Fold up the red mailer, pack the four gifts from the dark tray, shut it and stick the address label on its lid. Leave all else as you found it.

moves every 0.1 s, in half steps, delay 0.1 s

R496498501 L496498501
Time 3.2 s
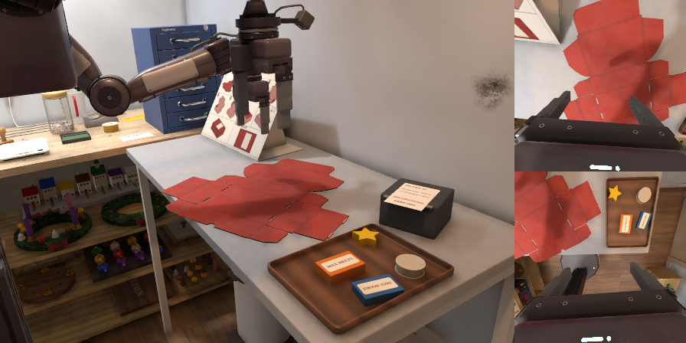C521 R500539412500600500555500417110e476439347 L494569511500600500555500417110e408538490

B499497502
B498490508
B496481516
B495471524
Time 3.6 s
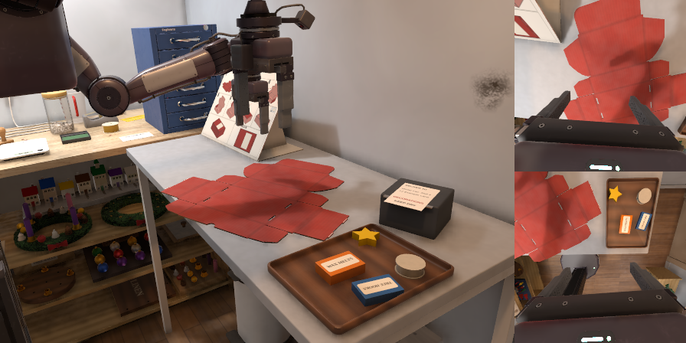C521 R502539412500600500557500418110e480440346 L493569510500600500557500418110e408538487

B493463531
B492456536
B491452539
B491449542
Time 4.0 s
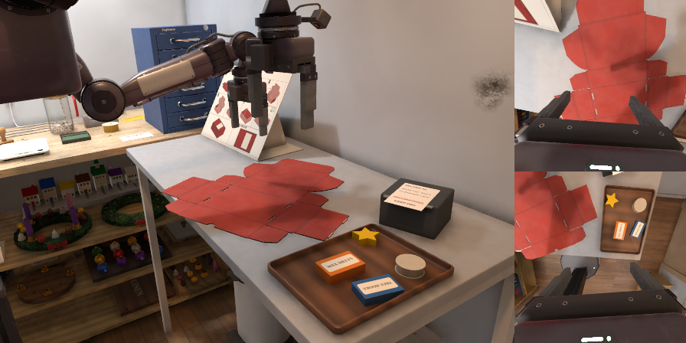C521 R511539406500600500566500425110e495439339 L491569504500600500566500425110e410538472

B491447544
B492448544
B492450542
B492455538
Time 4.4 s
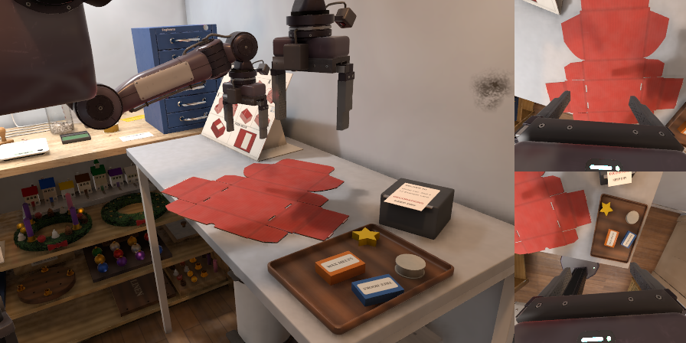C521 R522539403500600500575500434110e516439335 L490569497500600500575500434110e413538454

B493460533
B494467527
B495476520
B497485513
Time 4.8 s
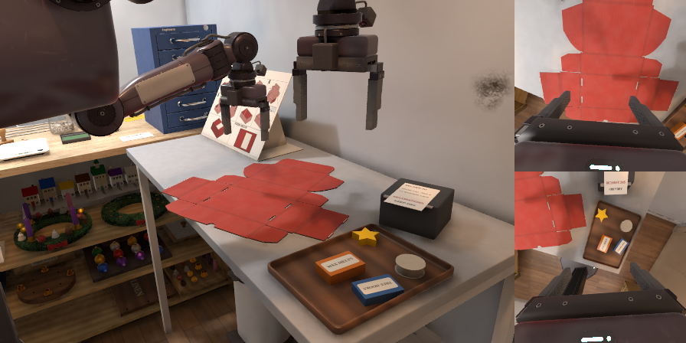C521 R530539401500600500581500441110e529439333 L490569492500600500581500441110e416538443

hold
hold
hold
hold
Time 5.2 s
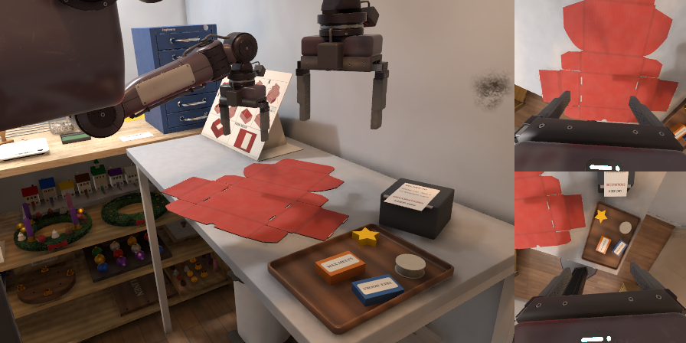C521 R530539402500600500581500442110e531439333 L489570492500600500581500442110e417538442

hold
hold
hold
hold
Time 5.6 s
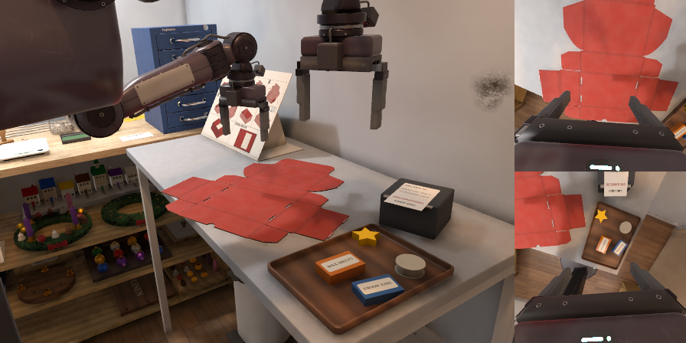C521 R531539401500600500581500441110e531440333 L489569491500600500581500442110e417538442

hold
hold
hold
R498508498e501510504 L498508498e505506503
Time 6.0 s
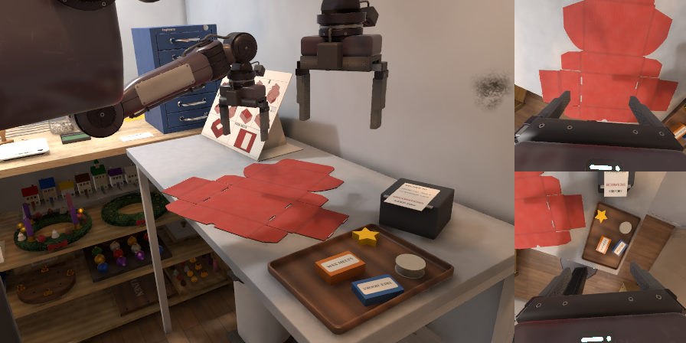C521 R530539402500600500581500442110e531439333 L489569492500600500581500442110e417538442

R498524498e501524506 L498524498e505522503
R498532498e501534506 L498532498e503532504
R498528500e501530504 L498528500e503528504
R496514501e501516504 L496514501e505514503
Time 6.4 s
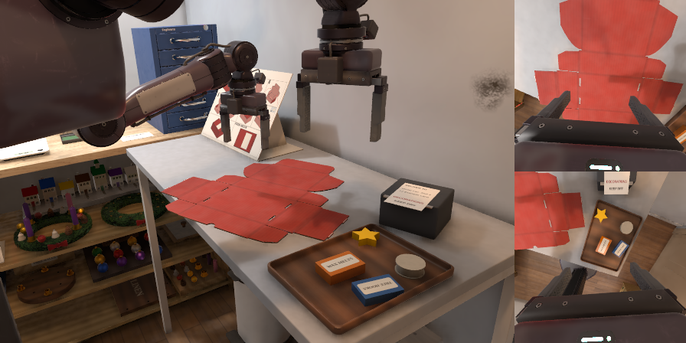C521 R531546401500600500581500442110e531446333 L489576492500600500581500442110e417544442

R496502499 L496502499
hold
hold
hold
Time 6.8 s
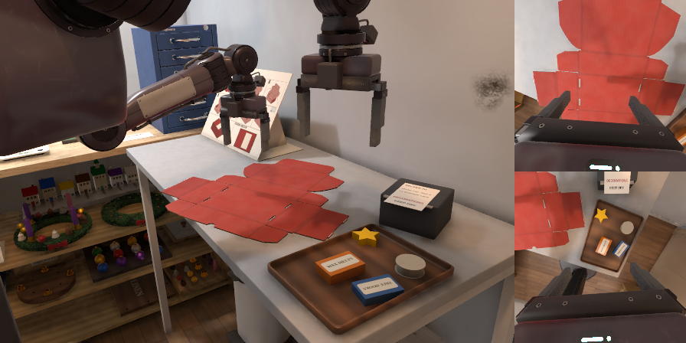C521 R530546401500600500581500442110e531446333 L489576492500600500581500442110e417545442

hold
hold
R502498498502502500500
R507498495502506500500
R513498492504510501500
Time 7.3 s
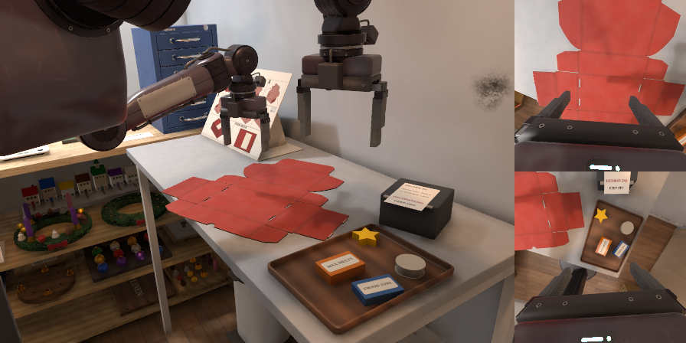C521 R531546401500600501580501441110e531447331 L489576492500600500581500442110e417545442

R517500492506514501500e500510482
R523502489506516503500e499512478
R524504487509520505500e498520472
R526506486511522505500
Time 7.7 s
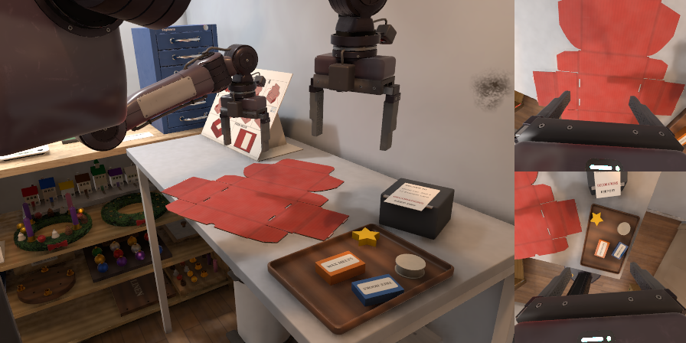C521 R536547399498600505573505432110e531451325 L489576492500600500581500442110e417545442

R526510486511522507500
R524516487511524509500e502540467
R522524487512524511500
R515530492512524513500
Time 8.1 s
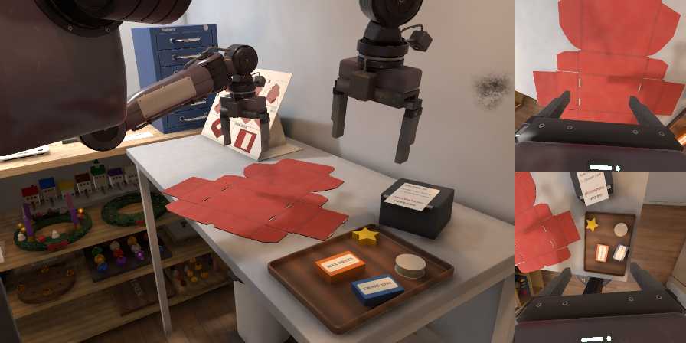C521 R543550397493599515559516421110e530461316 L489576492500600500581500442110e417545442

R506538497512522514500e505562475
R499544504512520516500e507576481
R489550512510518517500e509578491
R479554523509514519500e514584500
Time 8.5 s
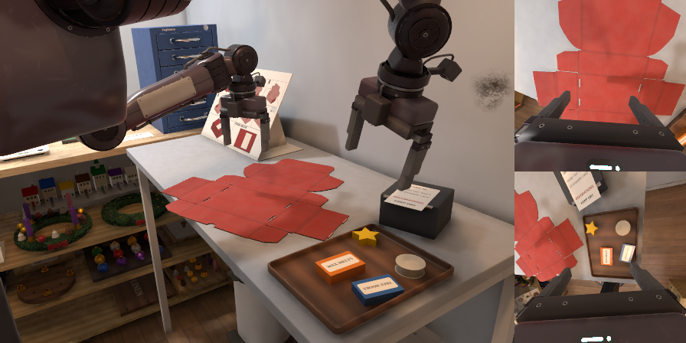C521 R544559397484595526543530415110e531475311 L489576492500600500581500442110e417545442

R466558535509510519500
R458558546509504519500e515588522
R447556554507500519500e517584538
R440550565504496516500e522574556
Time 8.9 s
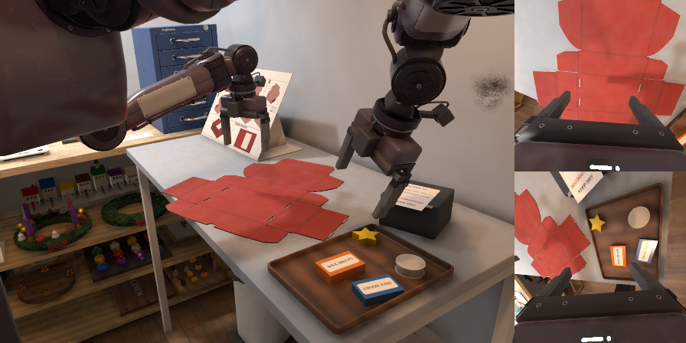C521 R537573406472590533532541415110e535493316 L489576492500600500581500442110e417545442

R434550566502490514500e521564564
R435544568501486510500e520554574
R432540566499484506500e519542582
R436534561496480501500e518530586
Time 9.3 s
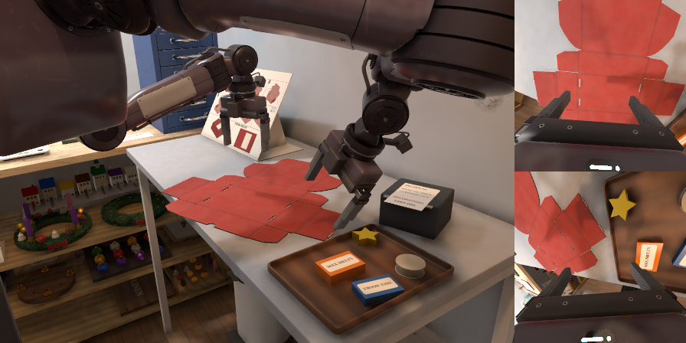C521 R523583421460586531535545418110e539504331 L489576492500600500581500442110e417545442

R443530556494478497500e517516593
R452526549493478491500e513506595
R464522543492478487500e511490591
R475518536492478485500e506484590
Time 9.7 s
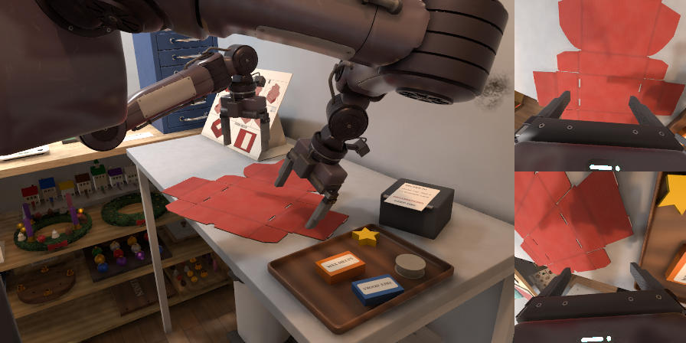C521 R512590433459589519550539423110e542506351 L489576492500600500581500442110e417545442

R488514530493478481500e504474584
R499512524493478477500e499470581
R513506522492482475500e495468577
R521502519492484475500e491466570
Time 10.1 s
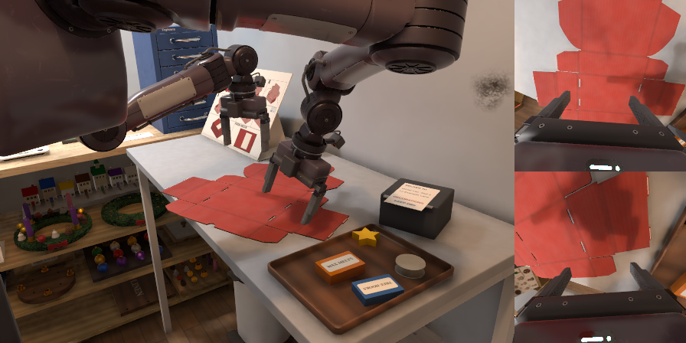C521 R511594440471595508567526431110e542499368 L489576492500600500581500442110e417545442

R527498517493486477500e490464560
R532496514495488476500e489464554
R534492513497490478500e490466542
R532490512497492480500e489470536
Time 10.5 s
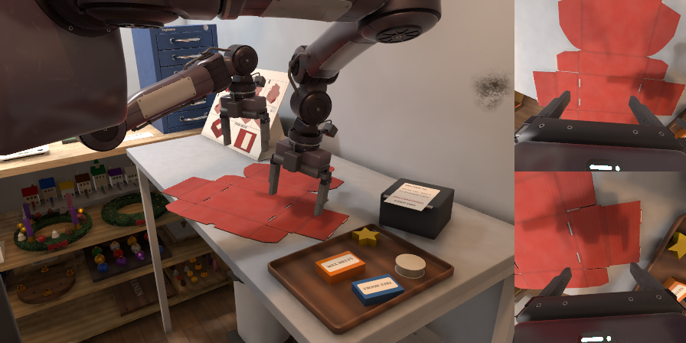C521 R518594444489599501577510437110e540491378 L489576492500600500581500442110e417545442

R525490509496492482500e487476536
R521490505496494486500e489484526
R515492504499498492500e494492517
R506494503499498496500e496496513
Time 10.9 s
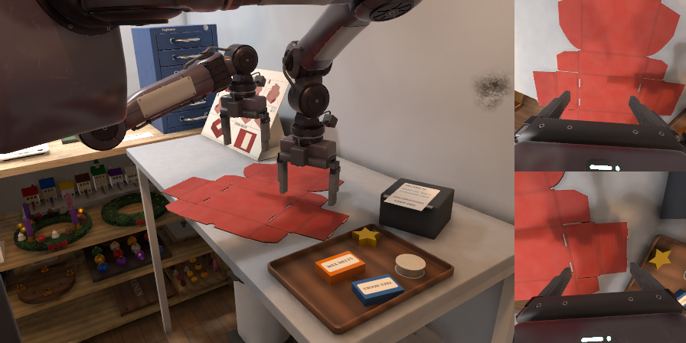C521 R524592446500600499581499441110e538487383 L489576492500600500581500442110e417545442

Re495496511
hold
hold
hold
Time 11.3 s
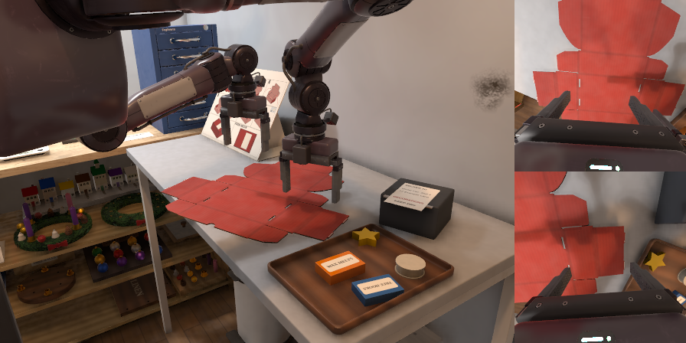C521 R525591446501600499581499442110e538486384 L489576492500600500581500442110e417545442

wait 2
R495498497
hold
R496496499
hold
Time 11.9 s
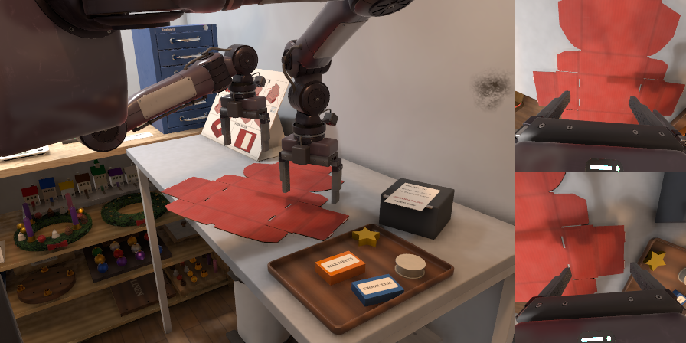C521 R525591446501600499581499442110e538486383 L489576492500600500581500442110e417545442

hold
R498498498500500500460 L496498499500500500490
R498498498500500500460
R496498499500500500460
R496498501
hold
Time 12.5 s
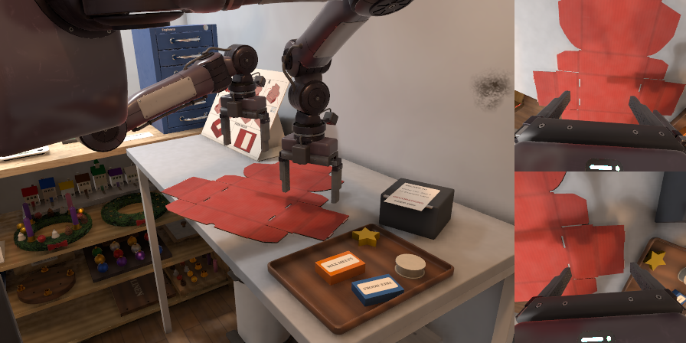C521 R525591446501600499581499442099e538486383 L489576492500600500581500442101e417545442

R498498498500500500460
R498498498500500500460
R498498498500500500460
R496498499500500498460
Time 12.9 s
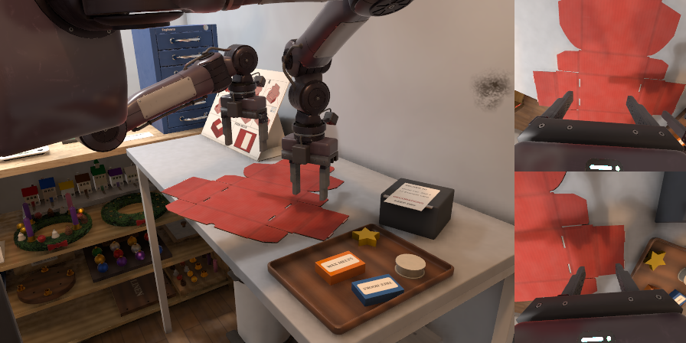C521 R525591446500600499581499442041e538486383 L489576492500600500581500442100e417545442

R496498499500500498460
R498498500
hold
hold
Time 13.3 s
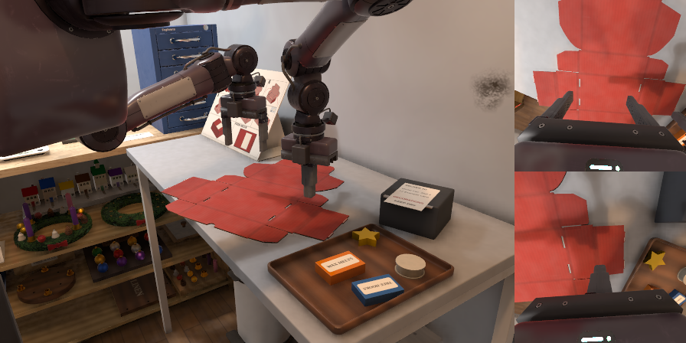C521 R525591446501600498581498442000e538486383 L489576492500600500581500442100e417545442

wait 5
R501500504 L494504501
R515512524 L487530508
R533526548 L480562515
R545536566 L473584524
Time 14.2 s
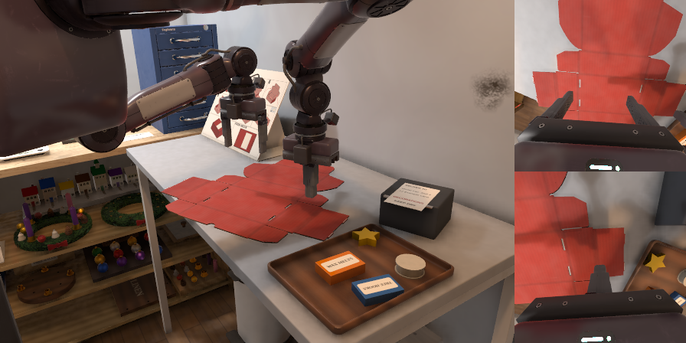C521 R527593450501600499581498442000e536488388 L488581492500600500581500442100e415547442

R549540574 L469592526
R543534563 L472580520
R533524546 L480558515
R515510522 L489528506
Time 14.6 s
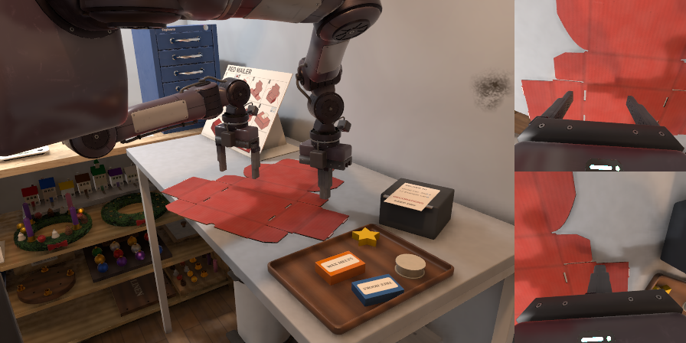C521 R538602465501600498581498442000e525496402 L482599498499600500581500442100e410549443

R503500504
R499498496502502498500 L497498496
hold
R497498496
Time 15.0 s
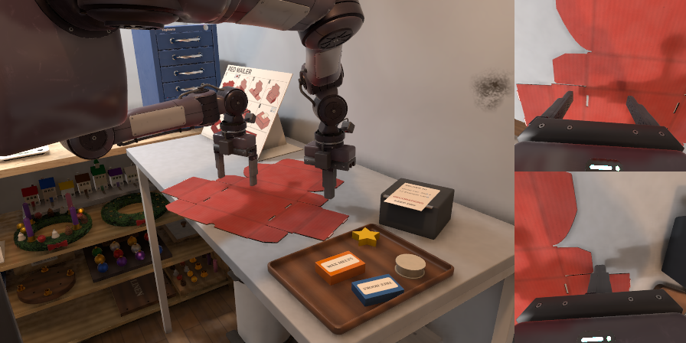C521 R539603466502600499581498441000e524497403 L482602498500600500581500442100e409549443

hold
hold
hold
L495496497
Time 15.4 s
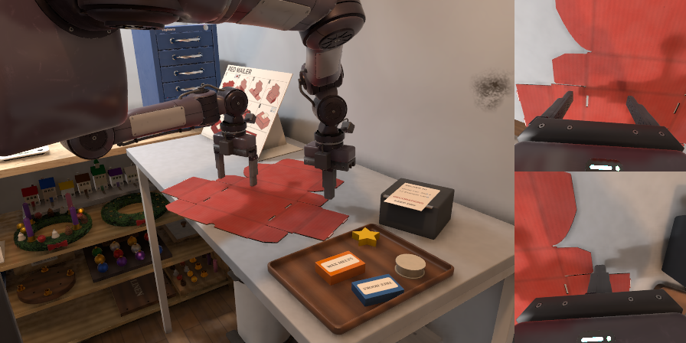C521 R539603466502600499581498441000e524497402 L482602498500600500581500442100e409549443

R499496494 L495496497
hold
hold
R496498499
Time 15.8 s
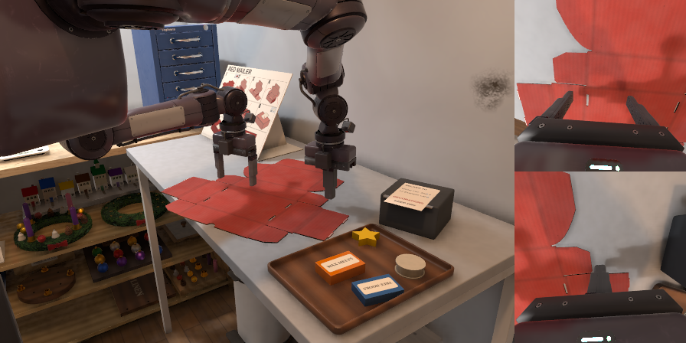C521 R539602466502600499581498441000e525496402 L481602498500600500581500442100e409549443

hold
L496498501510500497500
L496498501527500490500
L497498496529500490500
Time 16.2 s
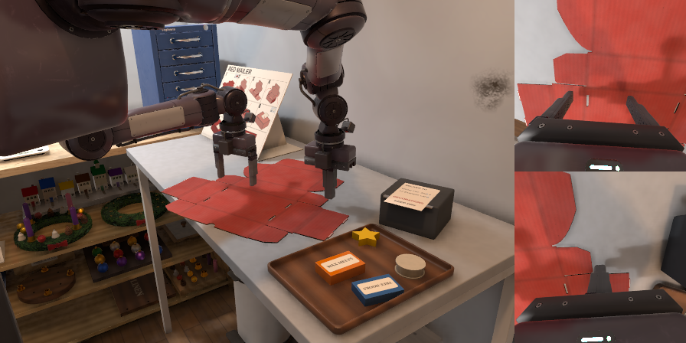C521 R539602466502600499581498441000e525496402 L481602499501600506581502442100e404552442

hold
hold
hold
hold
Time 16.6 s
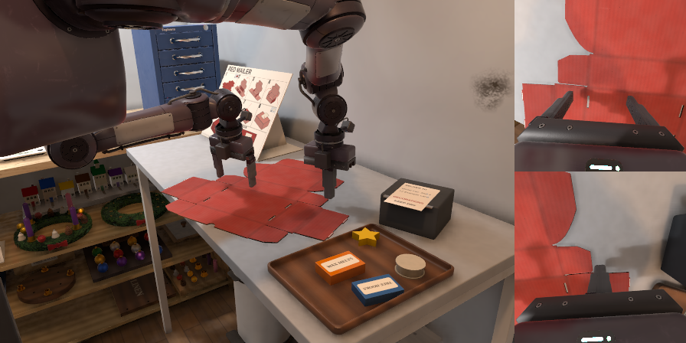C521 R539602466502600499581498441000e525497402 L481602498505599516581505442100e401553442

hold
hold
hold
Le506492513
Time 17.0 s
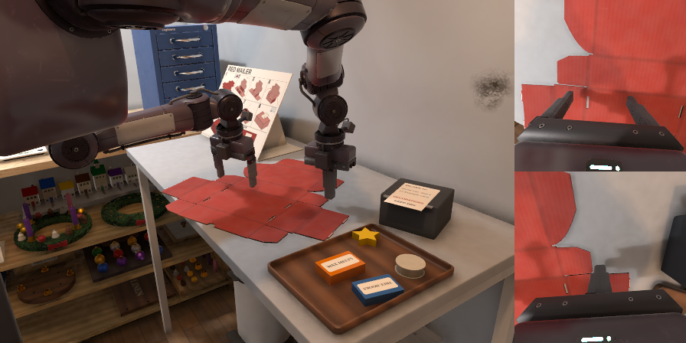C521 R539602466502600499581498441000e525496402 L481602498505599515581505442100e401553442

Le507490521
Le509488523
Le511488523
Le511486525
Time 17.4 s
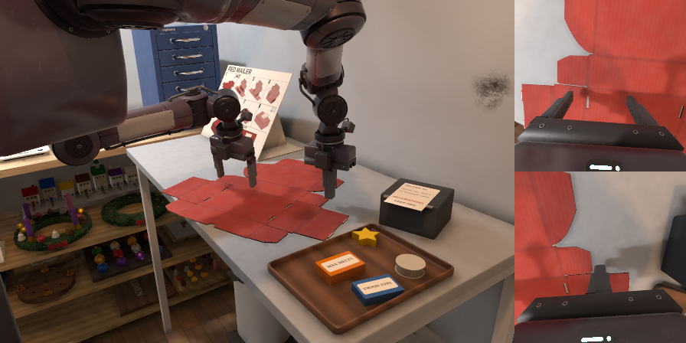C521 R539602466502600499581498441000e525497402 L481602498505599516581505442100e402551446

Le512482529
Le513478533
Le513476537
Le511476539
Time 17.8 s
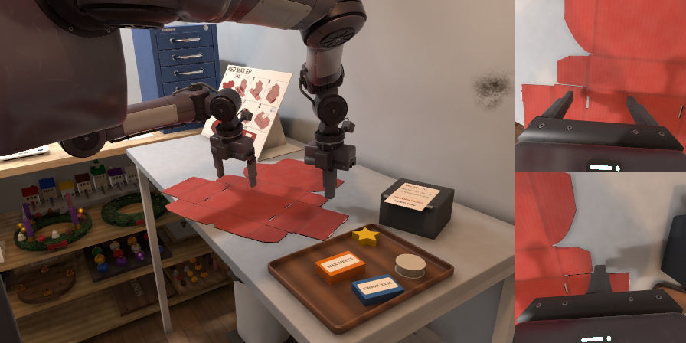C521 R539602466502600499581498441000e525496402 L481602498505599516581505442100e404548451

Le510472543
Le509466547
Le505464550
Le503462548
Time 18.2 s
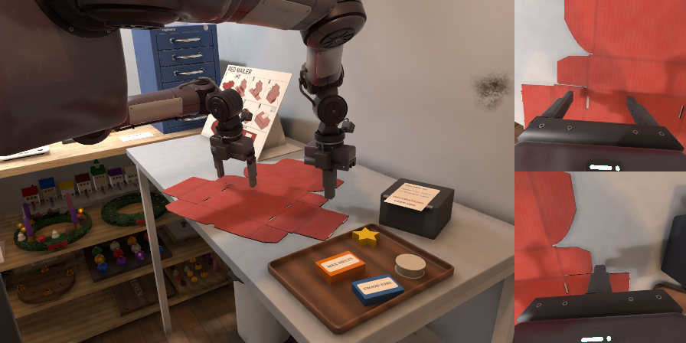C521 R539602466502600499581498441000e525496402 L482602498505599516581505442100e405542460

Le503460548
L498496498e500458546
Le502456542
Le503454540
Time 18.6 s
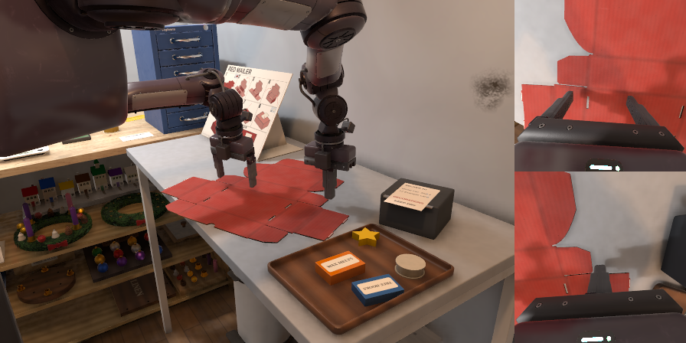C521 R539602466502600499581498441000e525496402 L482602498505599516581505442100e404533470

Le505454536
Le507452533
Le510450529
L498498498e509460521
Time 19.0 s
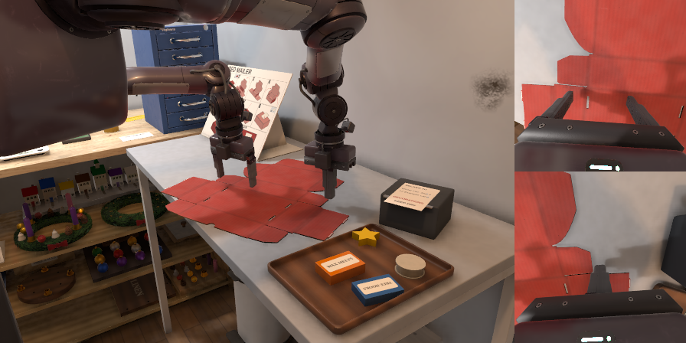C521 R539602466502600499581498441000e525496402 L481602498505599516581505442100e405523478

Le507480509
Re491500509
hold
hold
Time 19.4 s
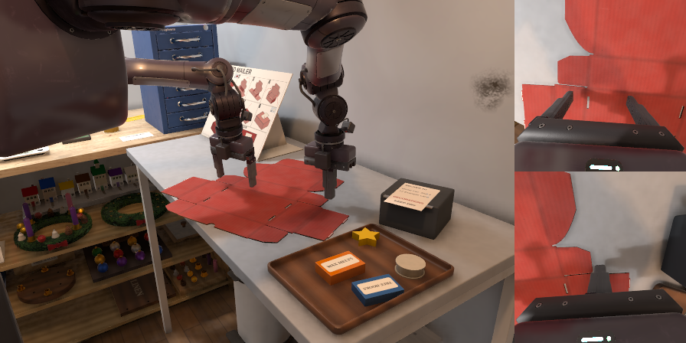C521 R539602466502600499581498441000e525496402 L481602498505599515581505442100e405521479

hold
Le509484505
Le512468511
Le514460512
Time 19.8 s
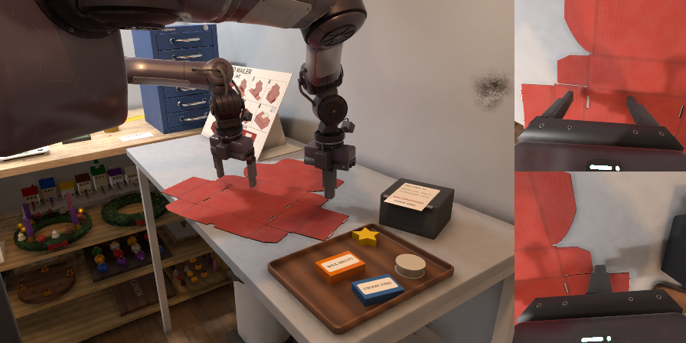C521 R539602466502600499581498441000e525496402 L481602498505599515581505442100e406518480

Le516460512
Le517460510
Le519460507
Le521456505
